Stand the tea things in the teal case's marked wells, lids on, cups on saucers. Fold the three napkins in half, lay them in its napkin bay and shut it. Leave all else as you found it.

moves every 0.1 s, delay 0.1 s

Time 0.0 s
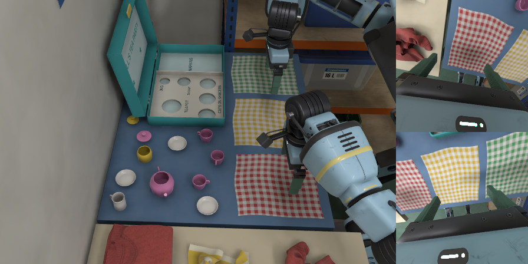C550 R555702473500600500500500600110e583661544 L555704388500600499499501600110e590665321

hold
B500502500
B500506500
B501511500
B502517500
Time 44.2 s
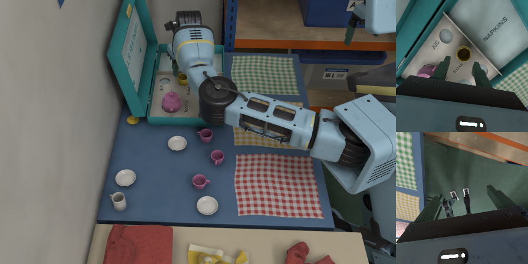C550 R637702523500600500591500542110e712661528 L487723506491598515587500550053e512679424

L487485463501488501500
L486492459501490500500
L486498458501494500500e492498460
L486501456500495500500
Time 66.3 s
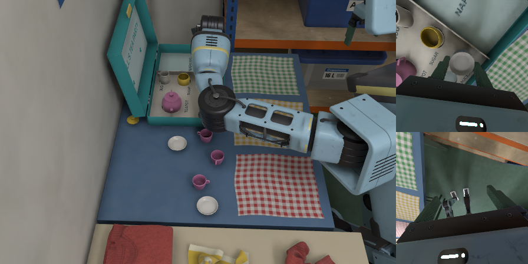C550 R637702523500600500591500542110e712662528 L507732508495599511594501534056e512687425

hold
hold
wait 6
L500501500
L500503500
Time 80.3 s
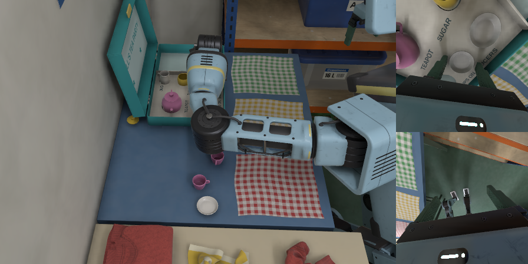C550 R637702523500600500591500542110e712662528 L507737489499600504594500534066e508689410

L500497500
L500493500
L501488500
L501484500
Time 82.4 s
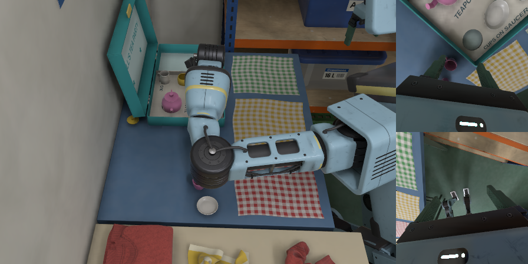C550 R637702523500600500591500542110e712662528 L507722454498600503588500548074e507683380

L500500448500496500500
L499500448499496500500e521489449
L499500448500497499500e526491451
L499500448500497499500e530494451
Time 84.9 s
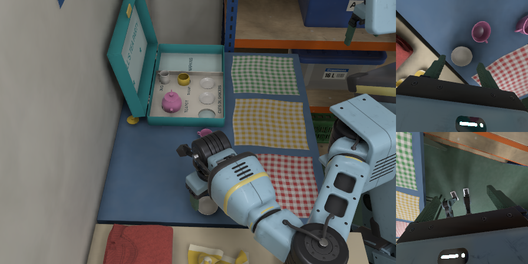C550 R637702523500600500591500542110e712662528 L505730384497600503579500561074e551674319

L500514501
L500515500
L500514500
L499511500e498504501
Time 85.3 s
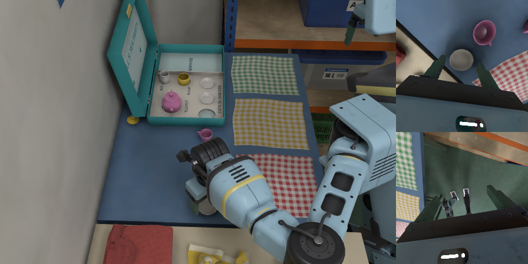C550 R637702523500600500591500542110e712662528 L505736385498600503579500561074e550674320

L500508501
hold
L500501500
hold
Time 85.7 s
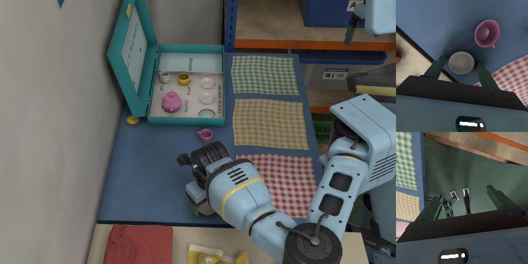C550 R637702523500600500591500542110e712662528 L505739385498600503579500561074e549675320

L500500500499500500497
hold
L500500500500500500497
hold
L500500499500500500497
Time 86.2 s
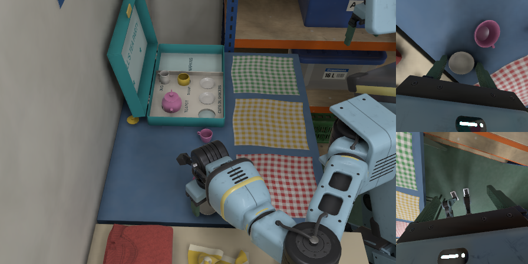C550 R637702523500600500591500542110e712662528 L505739385498600502579500561068e549675320

hold
L500500500500500500497
hold
L500500500500500500497
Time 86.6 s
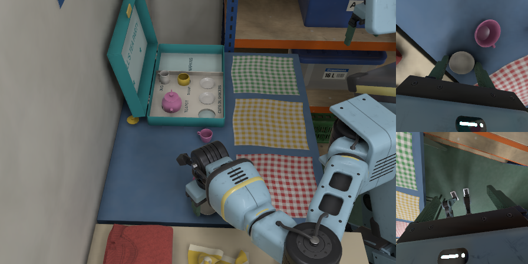C550 R637702523500600500591500542110e712662528 L505739385498600502579500561062e549675320

hold
L500500500500500500497
hold
L500500500500500500497
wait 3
L500490501
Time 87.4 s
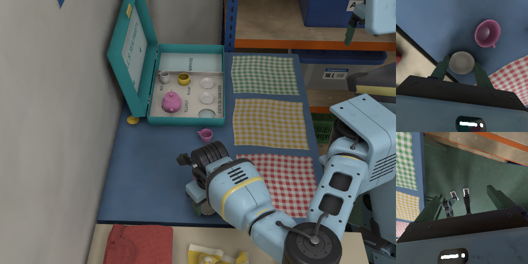C550 R637702523500600500591500542110e712662528 L505739385498600502579500561057e549675320

L500479501
L500473503e499499501
L499472508500502500500e494501503
L499475520500504500500
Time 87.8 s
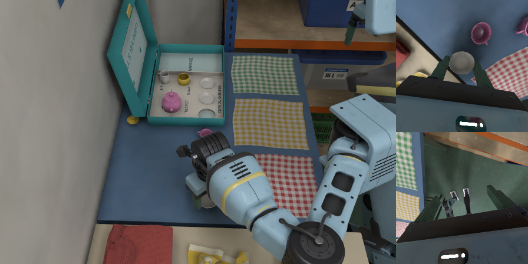C550 R637702523500600500591500542110e712662528 L505730386498600502579500561057e549674320

L500480531500506500500
L500488536500507500500
L500494537500506500500
L499498536501505500500e471504524
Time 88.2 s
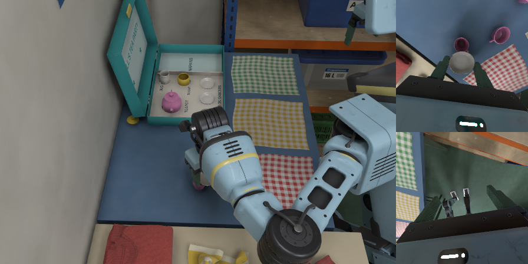C550 R637702523500600500591500542110e712661528 L505722399498600503585500553057e540673326

L500500536501505500500e472507525
L500500537500505500500
L501499537500505500500
L501500538500505500500
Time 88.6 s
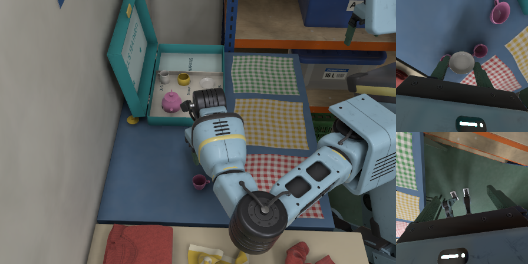C550 R637702523500600500591500542110e712662528 L505722415498600503588500547057e527675337

L501499538500505500500
L501500538500506500500
L501500538500506500500
L501500538500505500500
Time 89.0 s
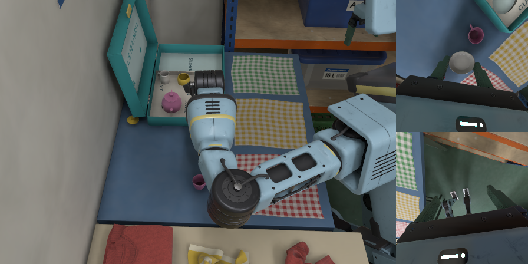C550 R637702523500600500591500542110e712662528 L506722432499600503592500539057e516677352

L501499538500505501500
L501500538501505501500
L500500537501505500500
L500500537500505500500
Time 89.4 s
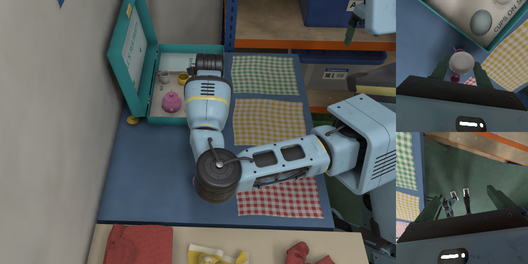C550 R637702523500600500591500542110e712662528 L506722448499600504595500532057e509680369

L500501537500505501500
L500505538e494503537
L499510536e497504534
L499514525e499506523
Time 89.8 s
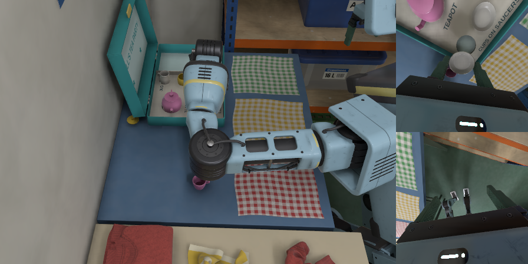C550 R637703523500600500591500542110e712662528 L506723465499600503596500527057e506683385

L500520512e500506509
L500521503e500505501
L500516501
L500509500
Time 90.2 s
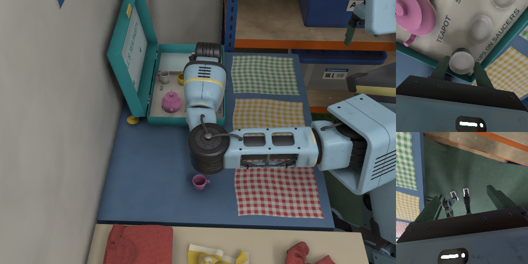C550 R637702523500600500591500542110e712662528 L506731470499600503596500527057e506686392

hold
hold
L500500500
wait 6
L500502499
L500505499
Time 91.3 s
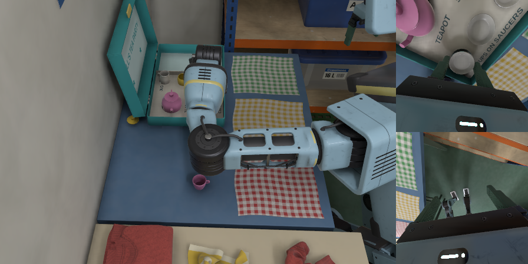C550 R637702523500600500591500542110e712662528 L506733470499600504596500527057e506686391

L500506500
L500506500
L500506500
L500505500
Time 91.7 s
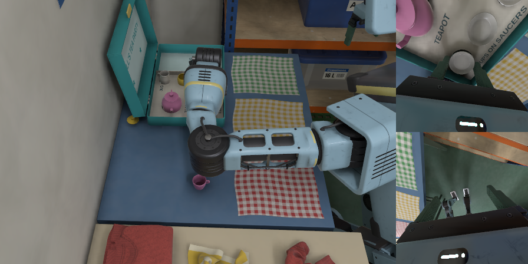C550 R637702523500600500591500542110e712662528 L506735470499600504596500527057e506687391

L500504500
L500503500
L500502500
hold
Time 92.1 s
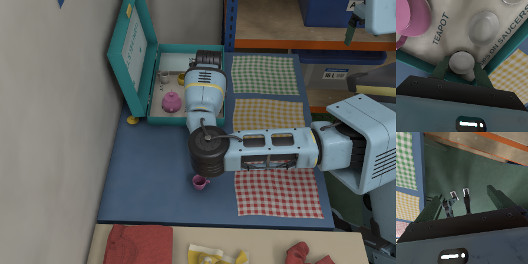C550 R637702523500600500591500542110e712662528 L506737470499600504596500527057e506687391

hold
L500500500500500500509
hold
hold
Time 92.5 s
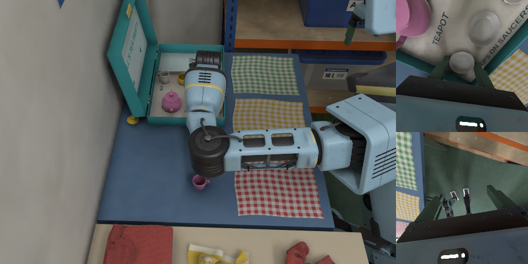C550 R637702523500600500591500542110e712662528 L506737470499600504596500527066e506687391

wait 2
L500496500
L500491499
L500484499
L500479499
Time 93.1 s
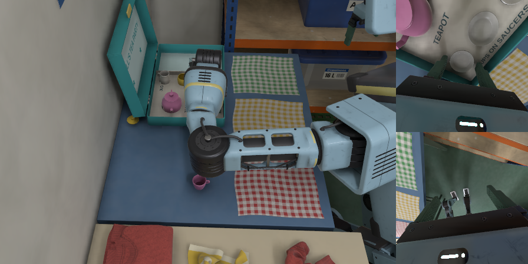C550 R637702523500600500591500542110e712662528 L506735469499600504596500527066e506687391

L501477500
L501477500
L500482500
L500487500
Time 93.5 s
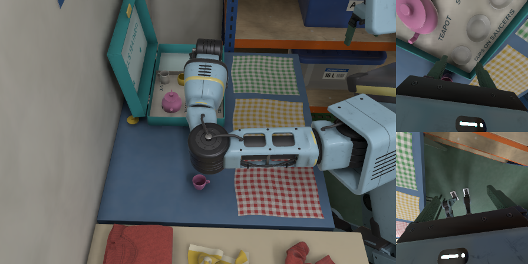C550 R637702523500600500591500542110e712662528 L506726469499600504596500527066e506685391

L500493500
hold
hold
L496498495500503503497
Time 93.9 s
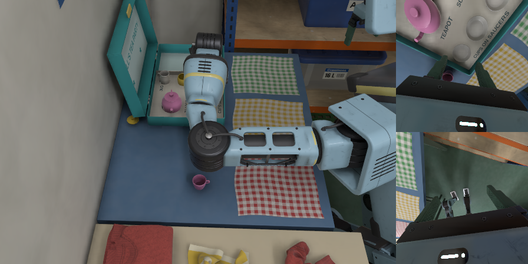C550 R637702523500600500591500542110e712662528 L506722469499600504596500528066e506684392

L492496490501506506500
L488494485502508510500
L484494482503509512497
L483494481503510513500
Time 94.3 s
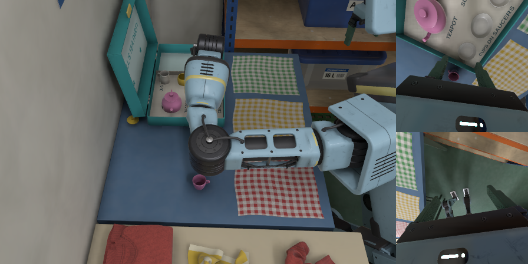C550 R637702523500600500591500542110e712662528 L503720465491599506598508520063e506683387

L483494481503510514497
L483494482503511514500
L482495483503511513497
L482497483503510513500
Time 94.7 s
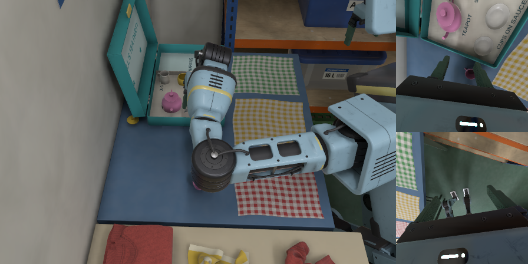C550 R637702523500600500591500542110e712662528 L496718457472595513596528506057e508681375

L483498483504510513497
L483498484503511513500
L482498484503510513500
L482499485503510513500e514496471
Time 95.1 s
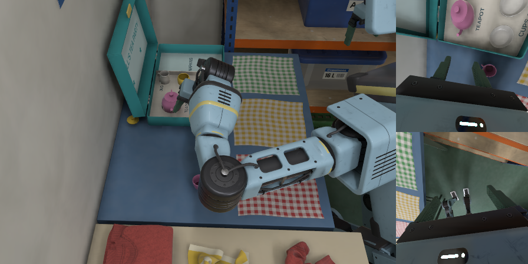C550 R637702523500600500591500542110e712662528 L488716450457587523589546493051e512679361

L483499485503510513500e516497470
L483498486504511514500
L483499486504511514497
L483500486503510513500
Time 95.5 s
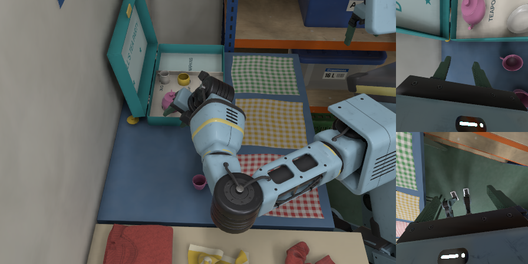C550 R637702523500600500591500542110e712662528 L480716444444576535575563482051e519677348

L483499487503510513500
L485499488503509512500
L487500489503508510500
L490500492502506508500
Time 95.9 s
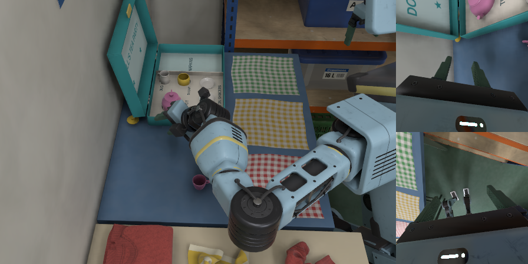C550 R637702523500600500591500542110e712662528 L473715438437562547558577475048e527674338

L492500494502504506500
L496500497501502503500
hold
hold
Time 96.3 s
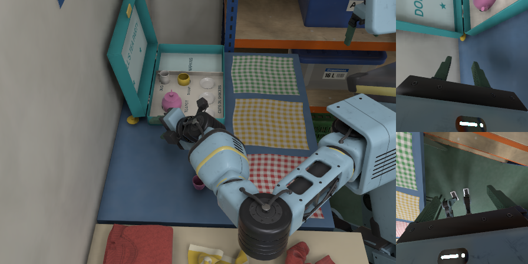C550 R637702523500600500591500542110e712662528 L469715435435555552549583473048e530673335

L499500501500501500500
L497499502500503503500
L492497505499505507500e498504502
L487494507497509512500e497505503
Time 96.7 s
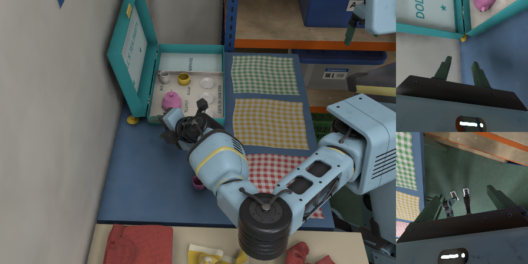C550 R637702523500600500591500542110e712662528 L468715436435554554546584471048e530673335

L482492510495513516500e496504503
L480491512493516521500e495503504
L480491513492519525500e494504506
L482493513489522529500e495504505
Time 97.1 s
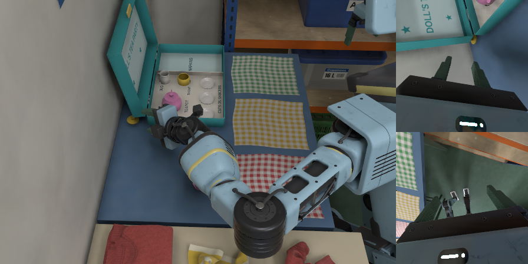C550 R637702523500600500591500542110e712661528 L460711441435541564514589457048e528675337

L485496512487523532500e494504507
L489501512485525532500e493505508
L493506510483526533500
L497511507482526533500
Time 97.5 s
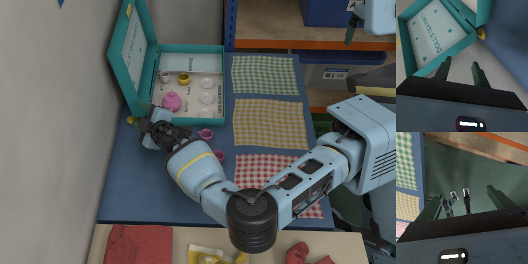C550 R637702523500600500591500542110e712662528 L454711447445528579457571445048e525677340

L501518504482525530500
L504521501483524527500
L505522498484522524500
L505521496486520520500
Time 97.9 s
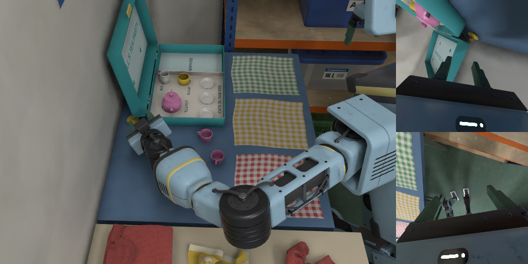C550 R637702523500600500591500542110e712662528 L455718448464530588415527456048e522679343

L505519495488516516500
L504515495491512511500
L503510496495508506500
L501505498498503503500
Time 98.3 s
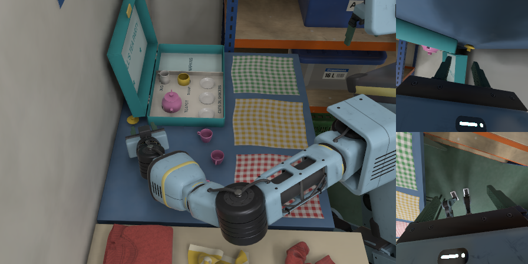C550 R637702523500600500591500542110e712662528 L456726446476538589404502473048e521679345

hold
hold
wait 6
L498502503
L495505506500501500500
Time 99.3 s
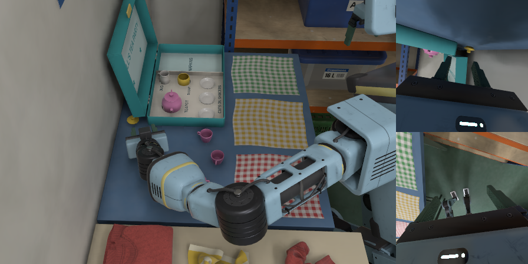C550 R637702523500600500591500542110e712662528 L457727446476539589403500474048e521680345

L492509509
L491510510
L491510511500500501500
L490509512
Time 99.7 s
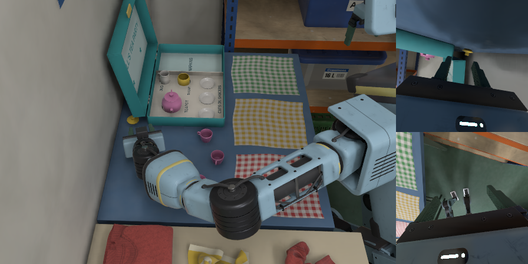C550 R637702523500600500591500542110e712662528 L454730449477539589403500475048e518681350

L490509513
L491508513
L492506512
L493505511
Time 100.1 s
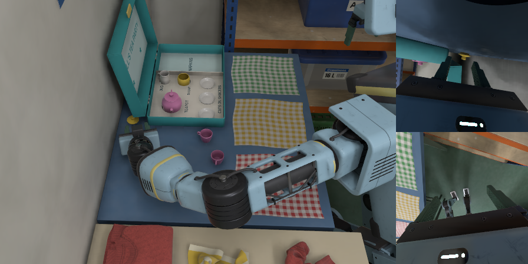C550 R637702523500600500591500542110e712662528 L450734455477539589403499476048e514683357

L494504509
L495503506
L497502503
hold
